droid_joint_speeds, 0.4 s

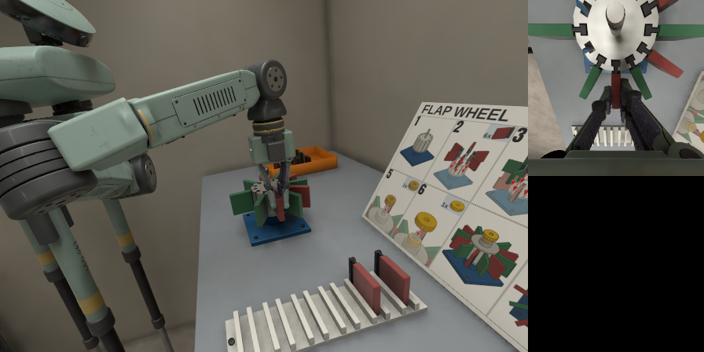R joints 92 107 -71 117 -67 99 -60, 572 -195 112, 0 -1 -100, 100 0 0, 11. Torso joints 618. Base. Camera 464 -685 349, 16 93 -34, 97 -22 -14

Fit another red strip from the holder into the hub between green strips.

[0.01, -0.03, -0.02, 0.04, -0.05, -0.03, -0.01, 0.82, 0.000, 0.000, 0.000, 0.000]
